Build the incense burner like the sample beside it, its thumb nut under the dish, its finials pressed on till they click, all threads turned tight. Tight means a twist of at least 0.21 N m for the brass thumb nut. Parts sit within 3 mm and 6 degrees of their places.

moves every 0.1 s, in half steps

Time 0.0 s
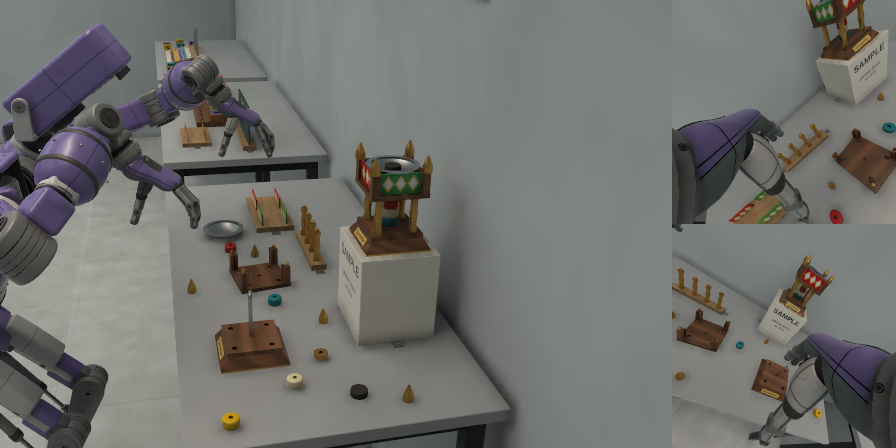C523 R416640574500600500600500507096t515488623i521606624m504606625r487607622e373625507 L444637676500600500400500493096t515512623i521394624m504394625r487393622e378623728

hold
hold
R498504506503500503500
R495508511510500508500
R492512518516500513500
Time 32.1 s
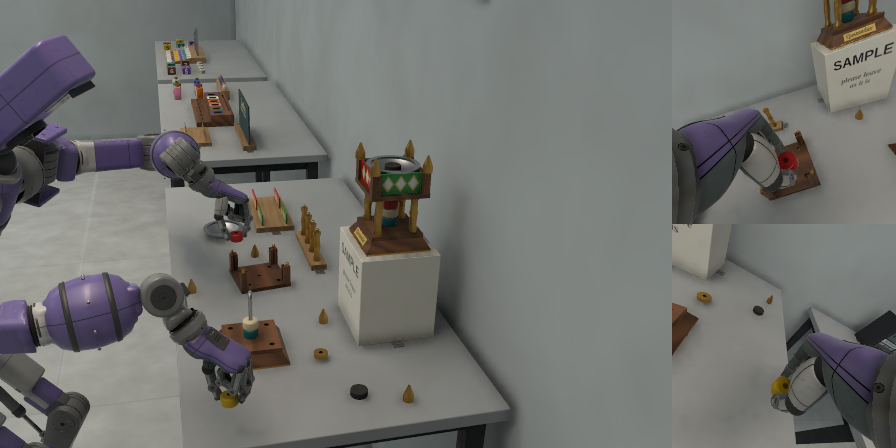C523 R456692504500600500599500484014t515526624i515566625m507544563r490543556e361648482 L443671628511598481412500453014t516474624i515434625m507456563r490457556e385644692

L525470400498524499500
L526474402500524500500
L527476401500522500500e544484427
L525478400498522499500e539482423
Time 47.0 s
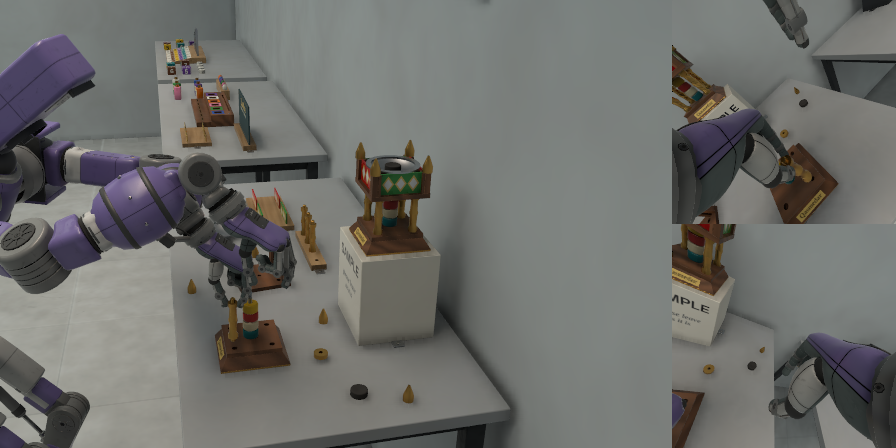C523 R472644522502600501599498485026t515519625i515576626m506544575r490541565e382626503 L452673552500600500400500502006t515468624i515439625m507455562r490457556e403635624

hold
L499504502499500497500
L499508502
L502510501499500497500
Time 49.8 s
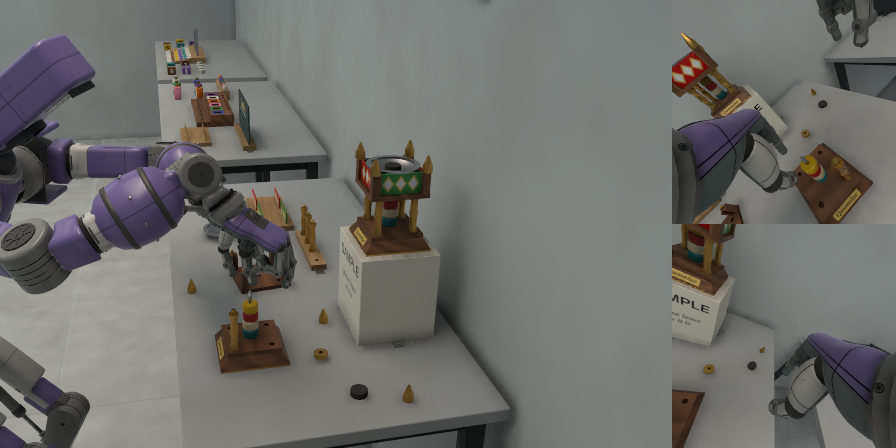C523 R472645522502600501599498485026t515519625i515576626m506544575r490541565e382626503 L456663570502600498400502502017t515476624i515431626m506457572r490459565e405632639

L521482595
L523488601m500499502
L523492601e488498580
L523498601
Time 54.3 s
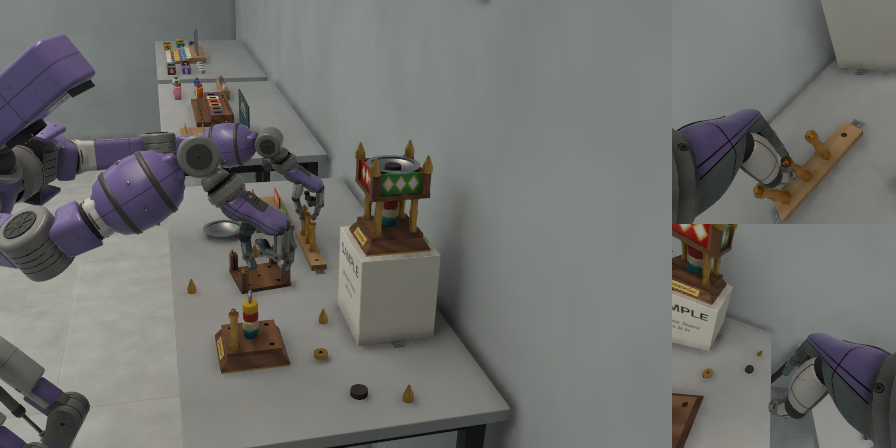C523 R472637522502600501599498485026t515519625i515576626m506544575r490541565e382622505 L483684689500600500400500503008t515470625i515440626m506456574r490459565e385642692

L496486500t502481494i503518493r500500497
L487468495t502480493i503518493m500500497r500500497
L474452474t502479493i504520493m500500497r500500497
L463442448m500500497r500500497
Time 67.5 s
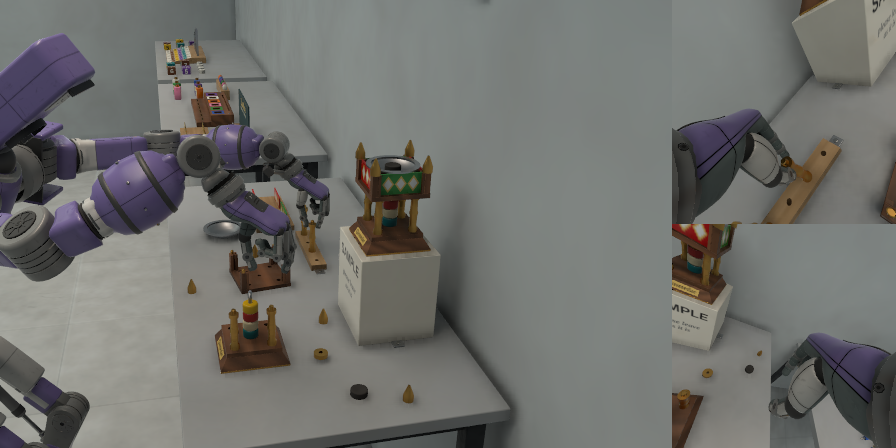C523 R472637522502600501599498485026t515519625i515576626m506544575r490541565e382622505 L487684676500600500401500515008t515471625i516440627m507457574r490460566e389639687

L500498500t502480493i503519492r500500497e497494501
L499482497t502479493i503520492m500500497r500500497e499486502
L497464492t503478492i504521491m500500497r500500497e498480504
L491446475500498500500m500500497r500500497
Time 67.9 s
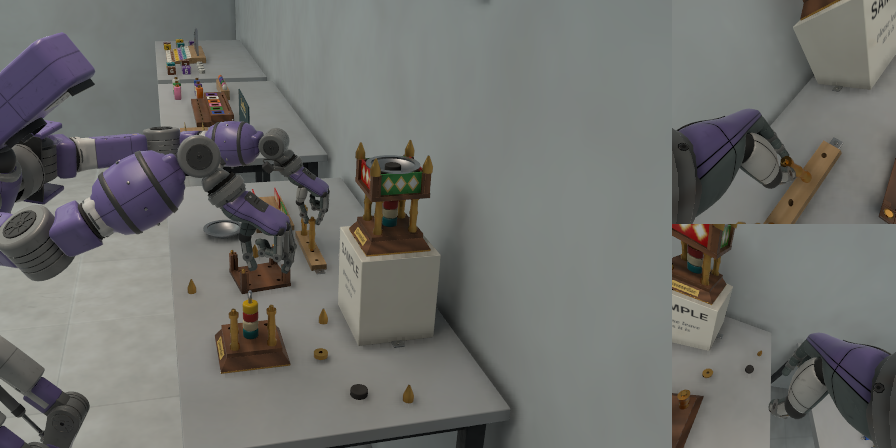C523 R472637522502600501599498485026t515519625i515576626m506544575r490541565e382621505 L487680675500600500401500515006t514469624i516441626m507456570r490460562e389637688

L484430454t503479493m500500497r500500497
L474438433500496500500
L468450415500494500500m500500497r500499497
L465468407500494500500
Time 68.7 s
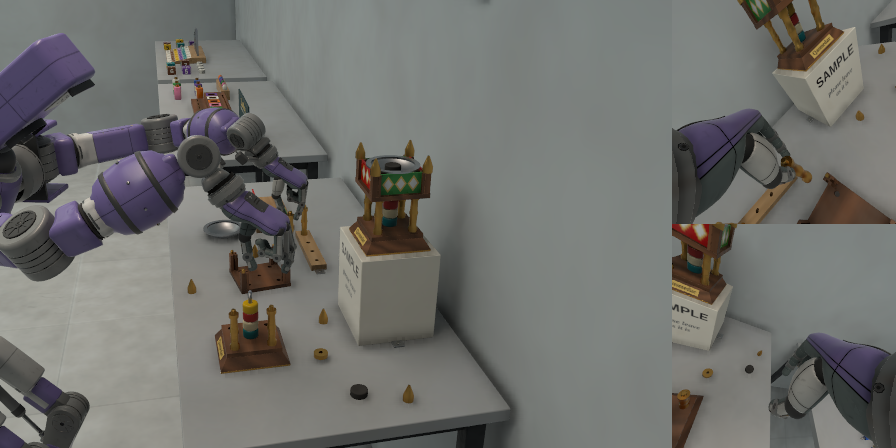C523 R472637522502600501599498485026t515519625i515576626m506544575r490541565e382621505 L473664640501600501400501506006t514469624i517441626m507456564r490458557e390629687

L462500399497494501500
L463504398497492501500e526494459
L464508400500492500500e526490454
L464508400500494500500t505479493i502521492m500500499r500499499
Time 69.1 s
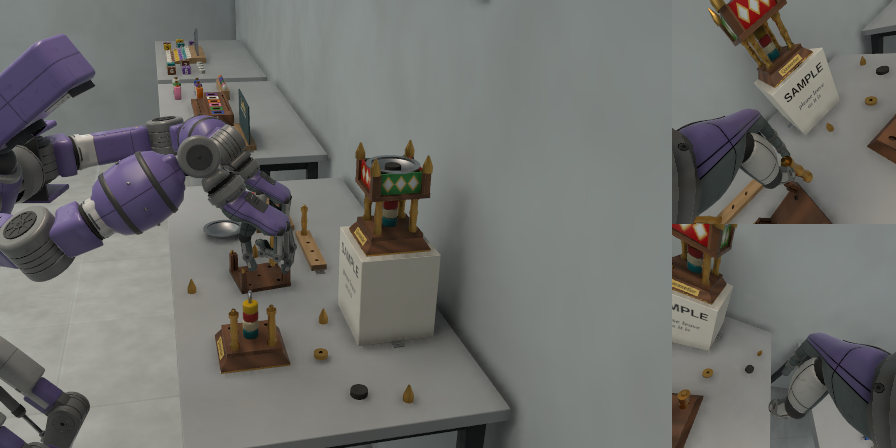C523 R472637522502600501599498485026t515519625i515576626m506544575r490541565e382622505 L465665617501600500400501500006t514469624i517441626m507455563r490458556e395628678

L464510400499494502500
L464516400499494502500
L466514401500494500500e526500428
L465516403500494500500e522494422
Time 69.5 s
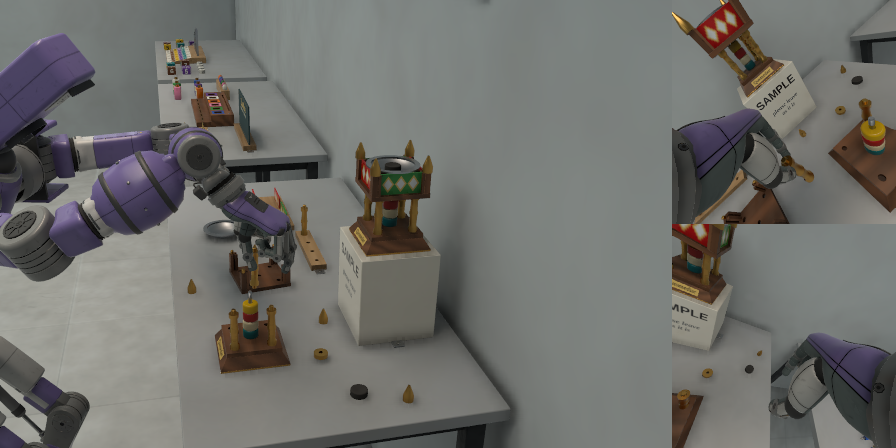C523 R472637522502600501599498485026t515519625i515576626m506544575r490541565e382622505 L457668596500600500400500496006t516469624i518441626m507455563r490457555e401629663

L463516402500492500500
L465518407500492500500
L468522417500494500500
L477512436
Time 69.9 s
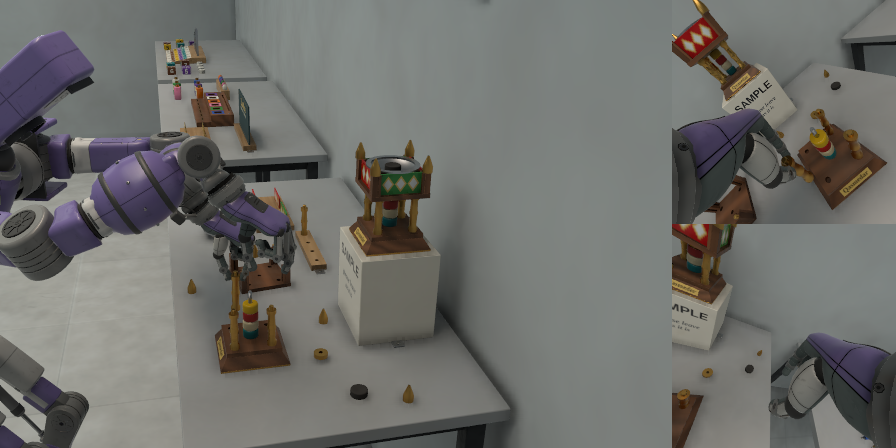C523 R472637522502600501599498485026t515519625i515576626m506544575r490541565e382621505 L450671577500600501400500491006t516469624i518441626m507455563r490457555e404630646

L487506460500498500500t505478492
L494504482
L498502495
hold
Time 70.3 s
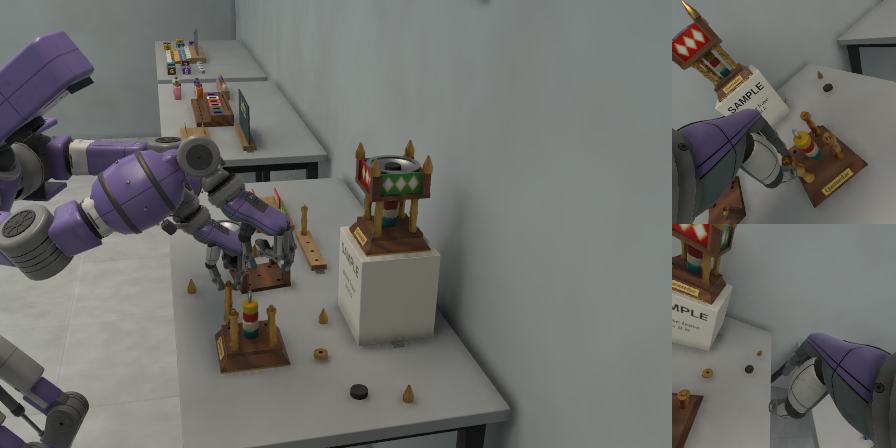C523 R472637522502600501599498485026t515519625i515576626m506544575r490541565e382621505 L447673570500600501401500489006t518469624i518440626m507455563r490457555e404630641

Lt503479493i502522491
hold
L500504500501500498500
L499508502502500494500
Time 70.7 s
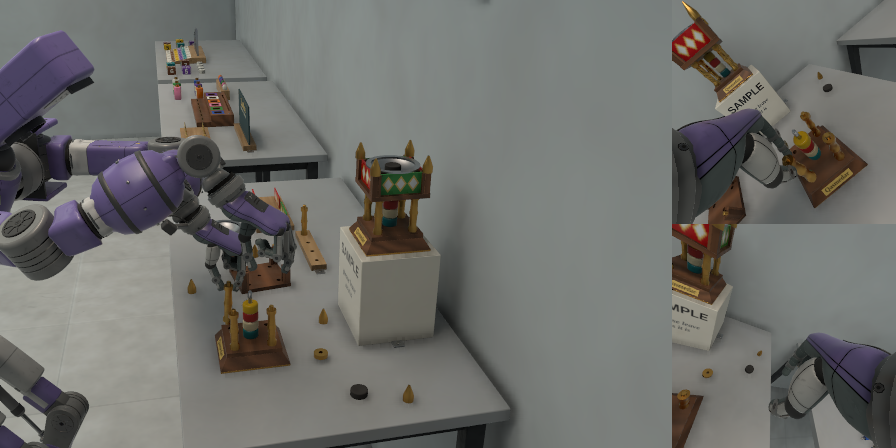C523 R472637522502600501599498485026t515519625i515576626m506544575r490541565e382621505 L447673570501600501401501489006t517469624i521441627m507455563r490457555e404631641

L498510504502500494500i499523490
L498510504502500494500
L499510502
L499510502501500498500i504521492
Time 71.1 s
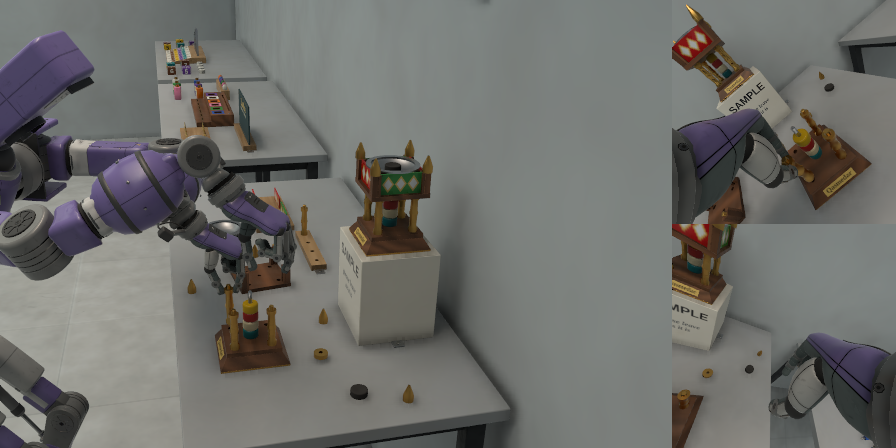C523 R472637522502600501599498485026t515519625i515576626m506544575r490541565e382621505 L447675570505600502401505489006t519469624i516441626m507455562r490457555e404632641

L500508500
L500508500
L500510500
L500512500t501479493i502522491
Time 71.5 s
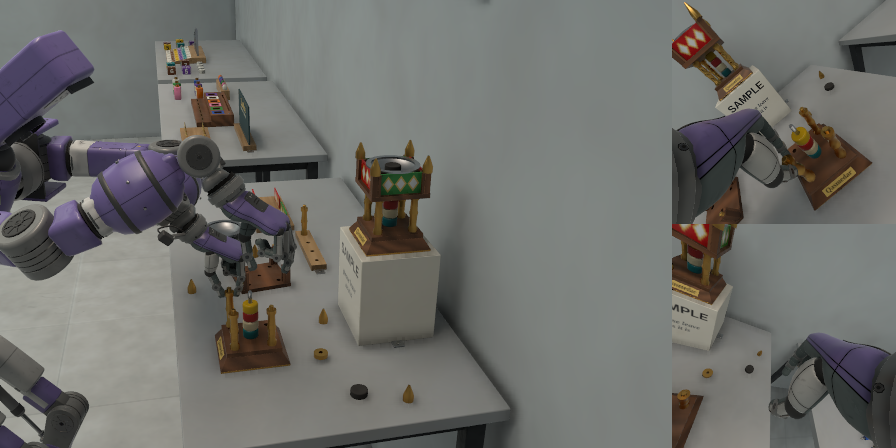C523 R472637522502600501599498485026t515519625i515576626m506544575r490541565e382621505 L447677571505600502401506489006t519469624i518440626m507455562r490457555e404633641

L500498500
Lt501480493i500523490
Lt504480493i496524489
hold
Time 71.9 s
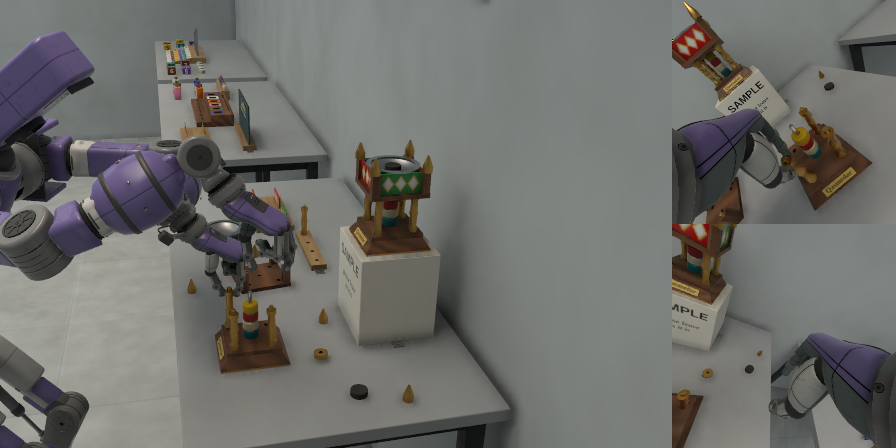C523 R472637522502600501599498485026t515519625i515576626m506544575r490541565e382621505 L447677571505600502401505489006t516469624i517441626m507455562r490457555e404633641

Lt506479493i503522491
L500500500
L500502500t501479493
L500506500i496524489
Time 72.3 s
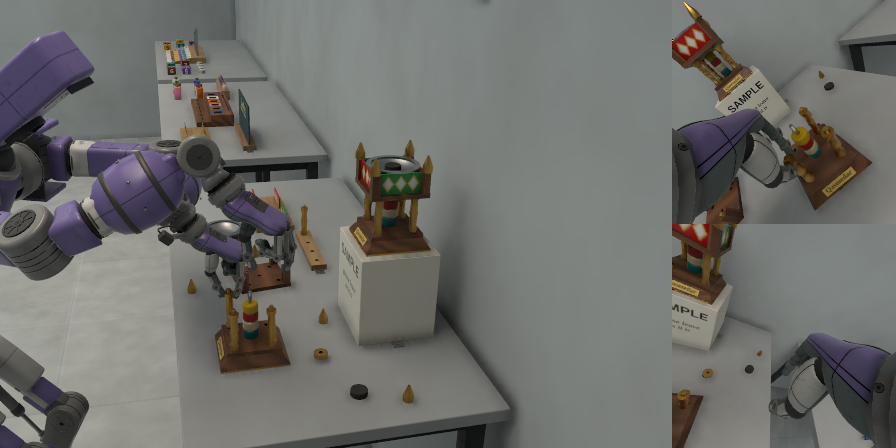C523 R472637522502600501599498485026t515519625i515576626m506544575r490541565e382621505 L447677571505600502401505489006t518469624i525442626m507455562r490457555e404633641

L500510500t505479493
L500510500
Lt507479493i502521491
hold
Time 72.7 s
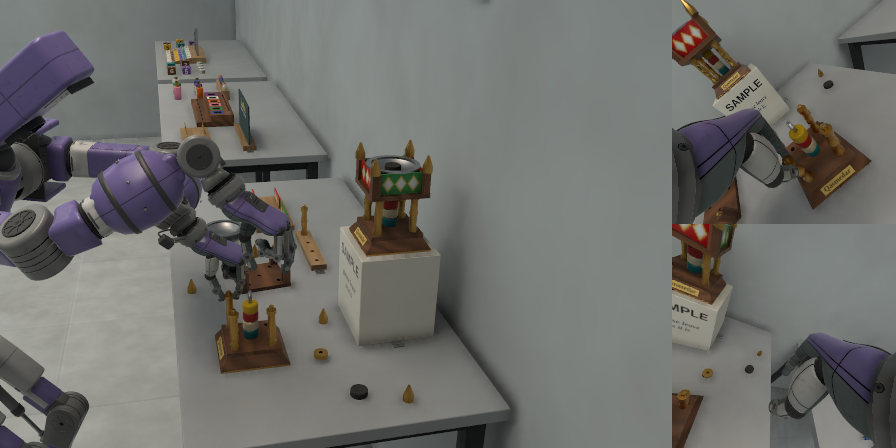C523 R472637522502600501599498485026t515519625i515576626m506544575r490541565e382621505 L447679571505600502401505489006t520469625i517441626m507455562r490457555e404634641

L502500501t501479493
Li497523490
L500500500
Lt505480493
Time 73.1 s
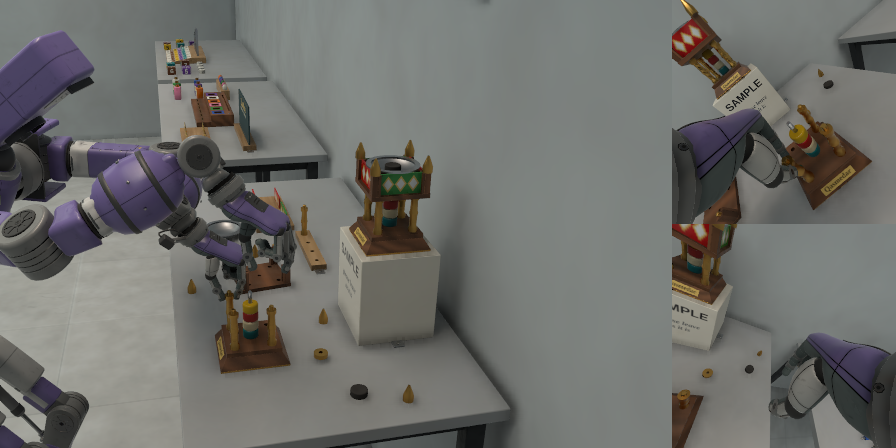C523 R472637522502600501599498485026t515519625i515576626m506544575r490541565e382621505 L447679571505600502401505489006t519469625i515441626m507455562r490457555e404634641

Lt501490497i503511496
Lt497500500i505500500
Lt496501500i505499501
Lt497501500i503499500
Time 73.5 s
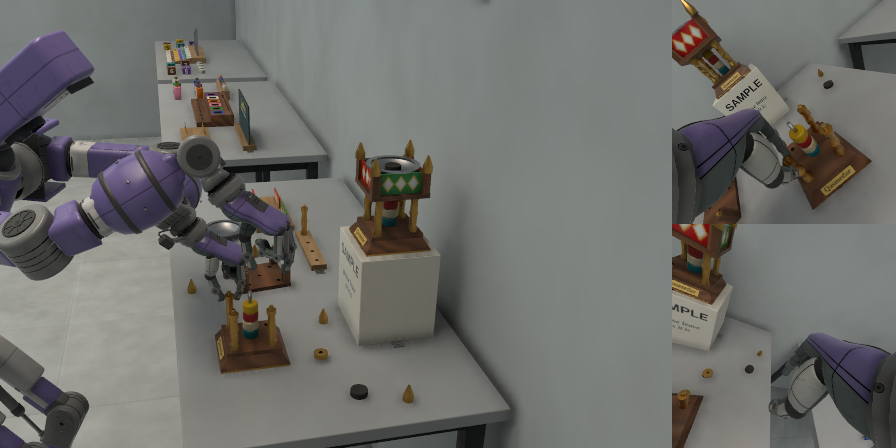C523 R472637522502600501599498485026t515519625i515576626m506544575r490541565e382621505 L447679571505600502401505489009t519471625i519440626m507455562r490457555e404634641

Lt499502500i501499500
L500498500t500503500i501497500
L500488504t499507499i499490499m500501505r500502504
L502474510t498504500i497492499m500502507r500501505
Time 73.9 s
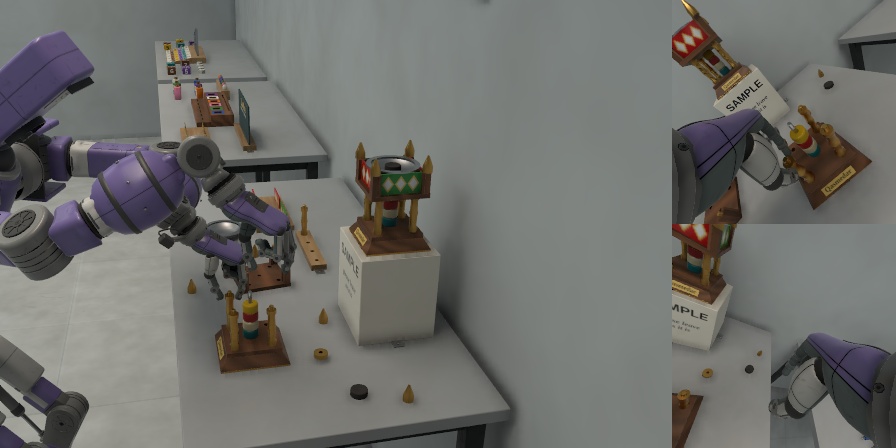C523 R472637522502600501599498485026t515519625i515576626m506544575r490541565e382621505 L447678571505600502401505489015t517475625i521435626m507456564r490457556e404633641

L508464527t498501500i496495499m500502507r500501505
L512458553i497499500m500500506r500501506
L519462578i497500500m500499505e493476569
L521470594499500502500i498501500r500501504
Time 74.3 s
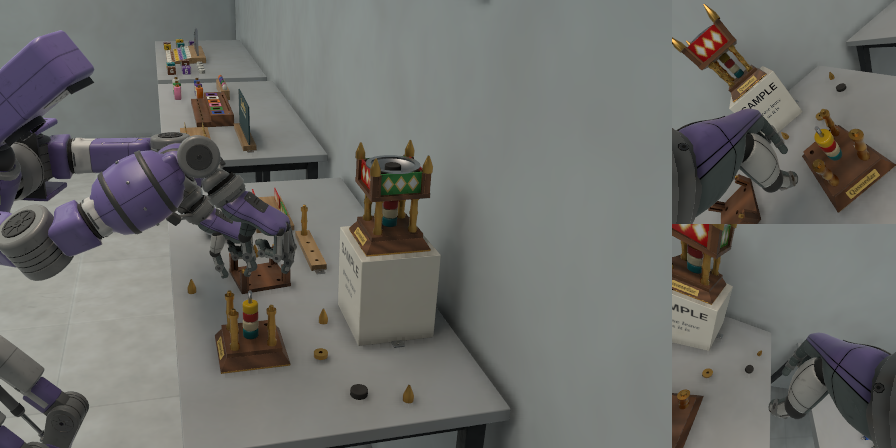C523 R472637522502600501599498485026t515519625i515576626m506544575r490541565e382621505 L450670579505600502401506489018t516476625i517430626m507457572r490459563e404629651

L524482599
L525488600499500502500
L525492600
L525496601e472500573
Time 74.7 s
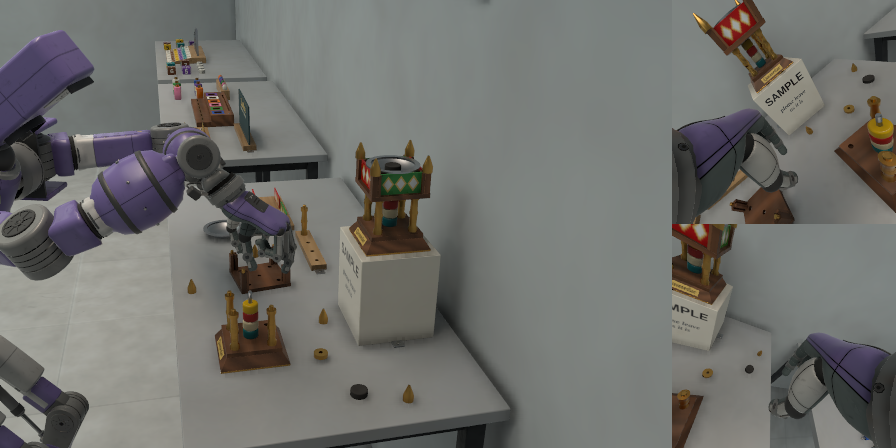C523 R472637522502600501599498485026t515519625i515576626m506544575r490541565e382621505 L455666601504600502401504489018t515476625i515431626m507456574r490460566e399629669

L525498601499500502500e469498569
L524500599e467502562
L525502601e464500559
L524504599
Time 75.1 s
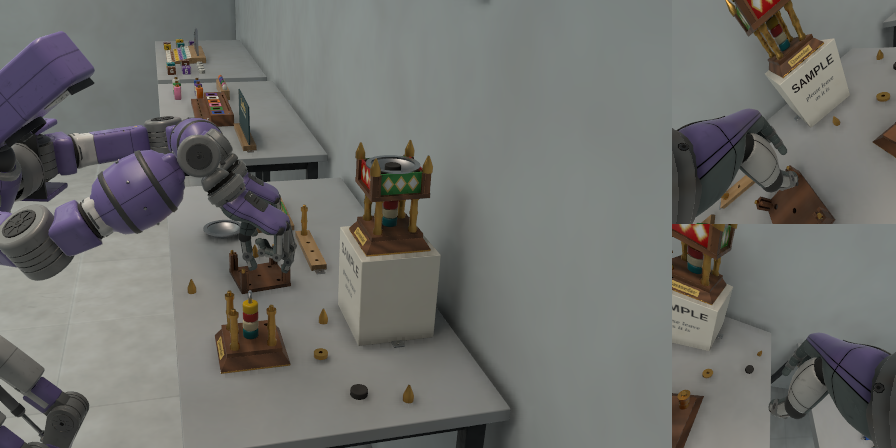C523 R472637522502600501599498485026t515519625i515576626m506544575r490541565e382621505 L461666625503600501401503489018t515476625i515431626m507456574r490460566e392629684

L526506604499500502500
L525506601
L525508600
L525508600
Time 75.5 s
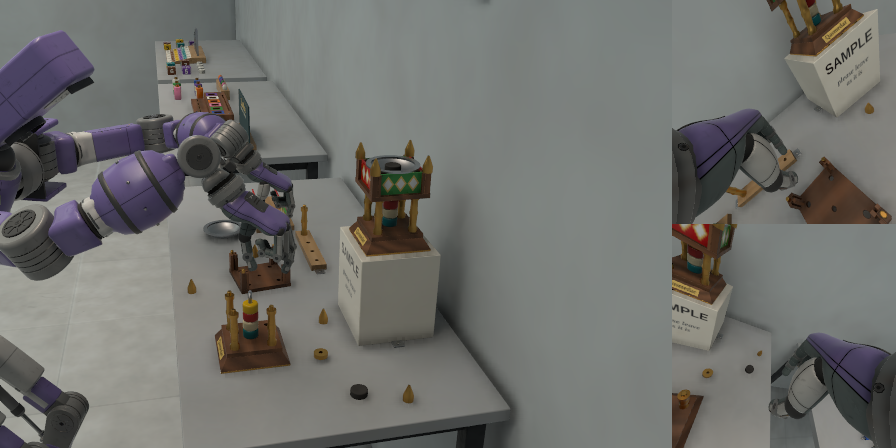C523 R472637522502600501599498485026t515519625i515576626m506544575r490541565e382621505 L467668648502600501401502490018t515476625i515431626m507456574r490460566e384631694

L525508600500498500500e477500525
L525510601e481498520
L524510599499500502500e482502516
L523512601e489506511
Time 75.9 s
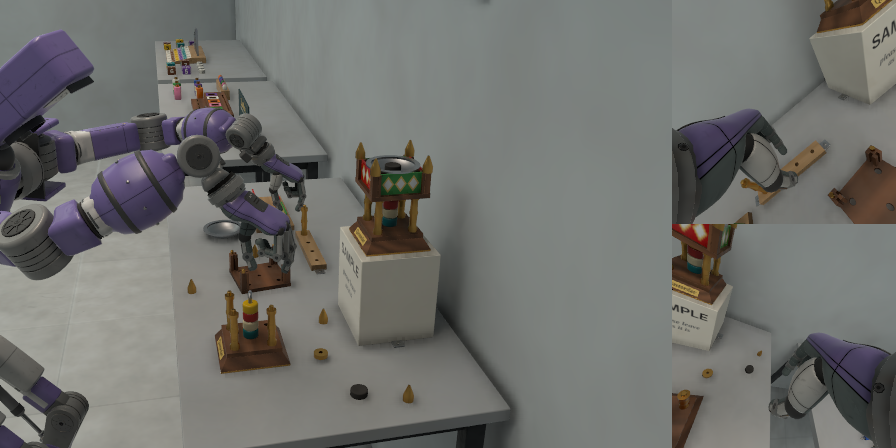C523 R472637522502600501599498485026t515519625i515576626m506544575r490541565e382621505 L472670670501600500401501489018t515476625i515431626m507456574r490460566e379632699

L524512597e493506506
L525512600e502500501
L524512597
L522510587500500500500
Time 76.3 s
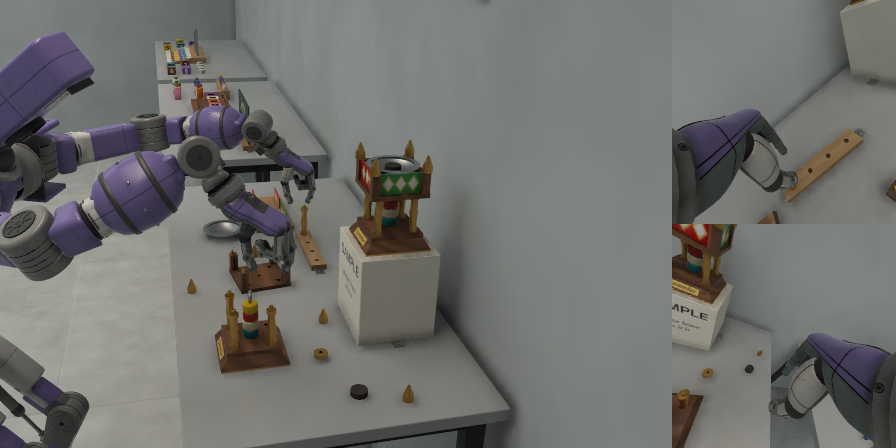C523 R472637522502600501599498485026t515519625i515576626m506544575r490541565e382621505 L478672691501600500401501489018t515476625i515431626m507456574r490460566e379632699

L515510572
L511506546
L506504526
hold
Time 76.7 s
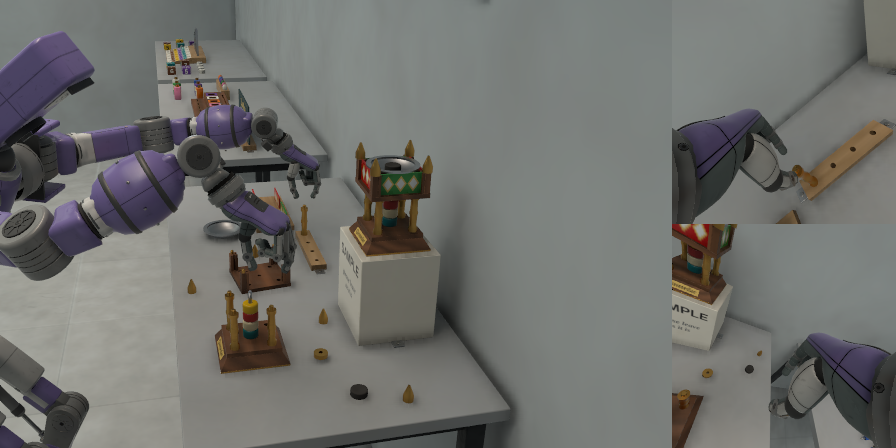C523 R472637522502600501599498485026t515519625i515576626m506544575r490541565e382621505 L480674703500600500401500489018t515476625i515431626m507456574r490460566e382633696

L501500503
hold
hold
L500508500
L498518499
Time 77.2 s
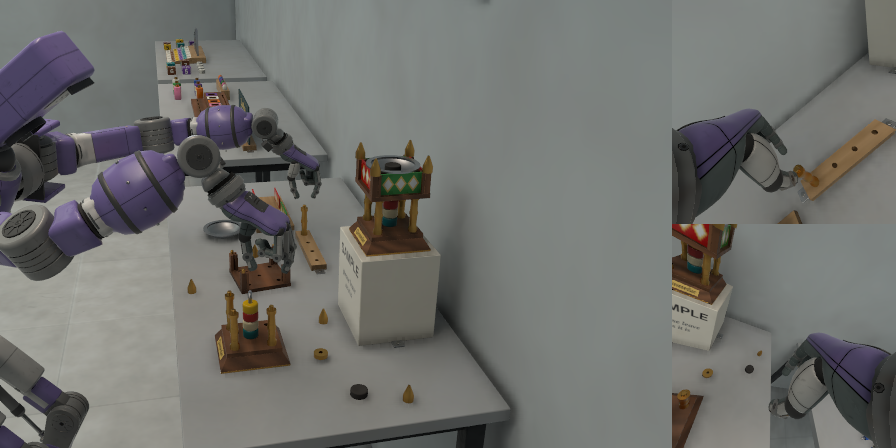C523 R472637522502600501599498485026t515519625i515576626m506544575r490541565e382621505 L480674703501600500401501489018t515476625i515431626m507456574r490460566e382633696

L498528499
L500536500
L500536500
L500530500
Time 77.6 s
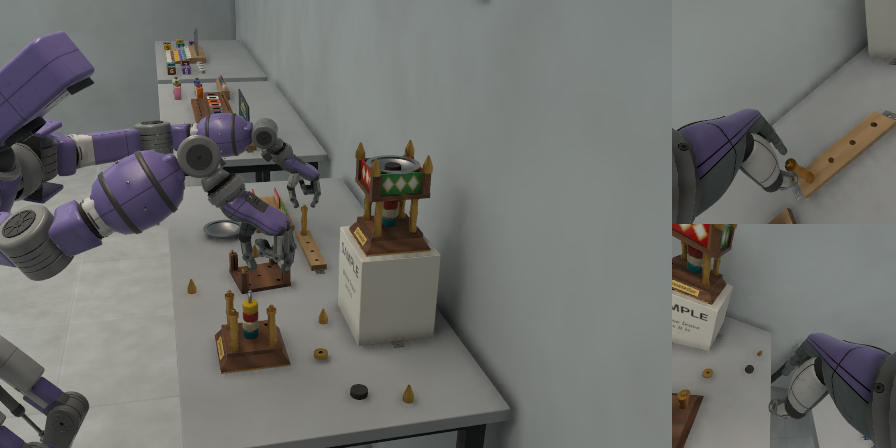C523 R472637522502600501599498485026t515519625i515576626m506544575r490541565e382621505 L480681703501600500401501489018t515476625i515431626m507456574r490460566e382636696

L500518500
hold
hold
Lt500499500i500502500
L500500500499500502500t500495500i500506500
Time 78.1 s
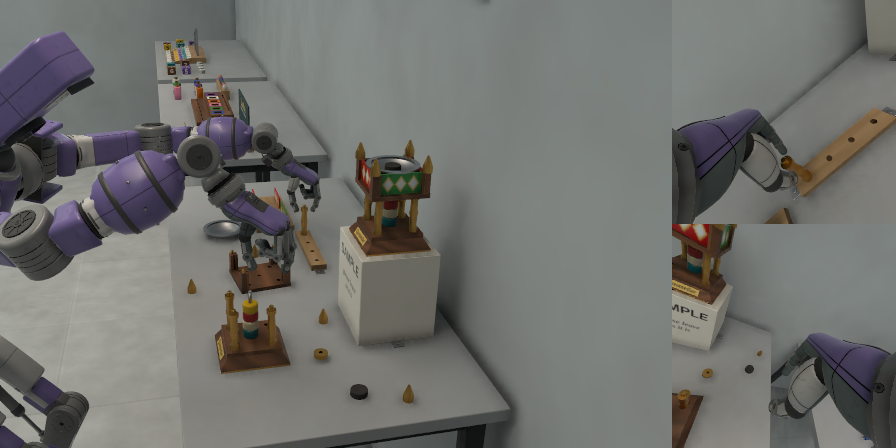C523 R472637522502600501599498485026t515519625i515576626m506544575r490541565e382621505 L480684703501600500401501489017t515476625i515431626m507456574r490460566e382637696

Li500506500
Lt499495500i500506500
Lt499495500i500506500
Lt500495500i501506500
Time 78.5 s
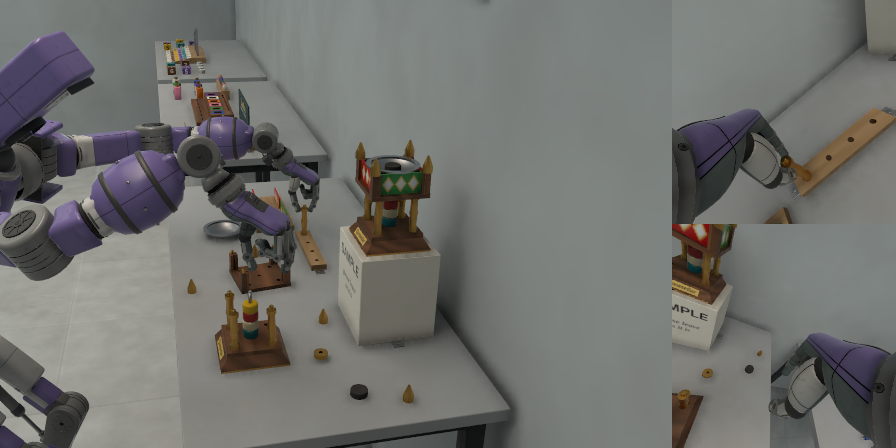C523 R472637522502600501599498485026t515519625i515576626m506544575r490541565e382621505 L480684703500600500401500489008t515470625i515438626m507456574r490460566e382637696

Lt501496499i501505499
Lt501489496i502512495m500500498r500500498
L500498500t502481493i503518492m500500497r500500497
L499484497t502479493i503519492m500500497r500500497
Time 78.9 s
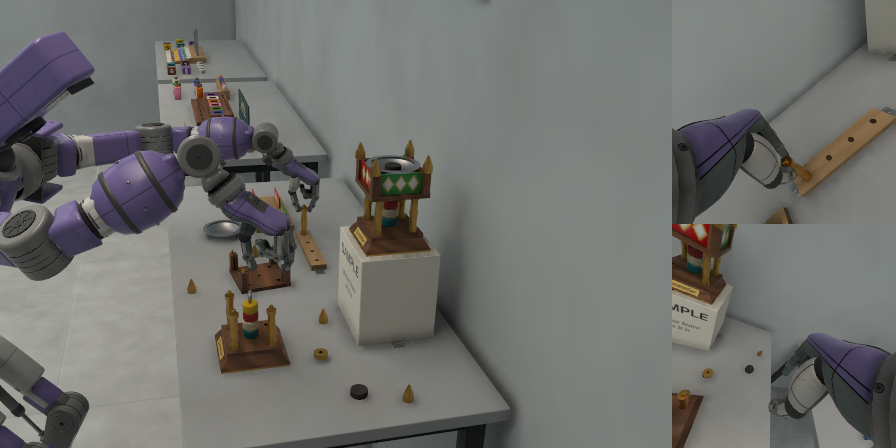C523 R472637522502600501599498485026t515519625i515576626m506544575r490541565e382621505 L480684703500600500401500489006t515469624i516440625m507456572r490460564e382637696

L499466491m500500497r500500497
L497446475m500500497r500500497
L495434455m500500497r500500497
L491436433502502501500m500500497r500499497e496470505
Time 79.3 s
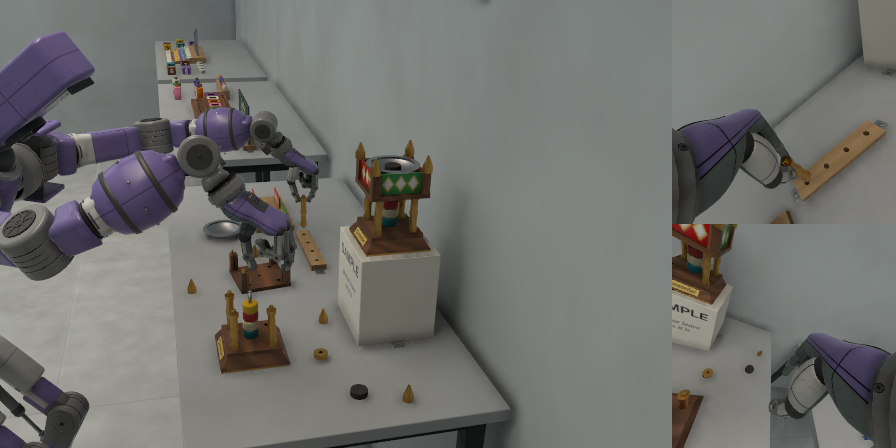C523 R472637522502600501599498485026t515519625i515576626m506544575r490541565e382621505 L480673698500600500401500489006t515469624i516440625m507456569r490459560e382634697

L490448416e497472501
L490460405500504500500m500500497r500499497
L491470403
L491478398m500500497r500499498
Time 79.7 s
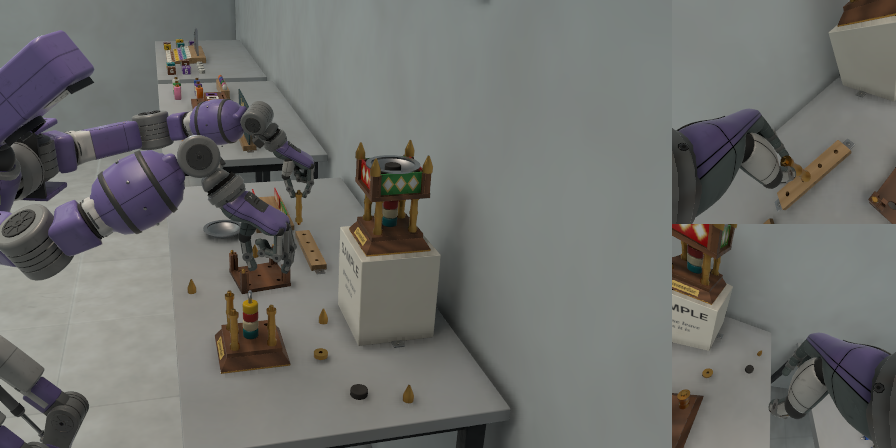C523 R472637522502600501599498485026t515519625i515576626m506544575r490541565e382621505 L477664678500600501400500491006t515469624i516440625m507456565r490458557e382629696

L489484398499504502500
L488488400
L489492398500504500500m500499499r500499500e522488474
L491496398
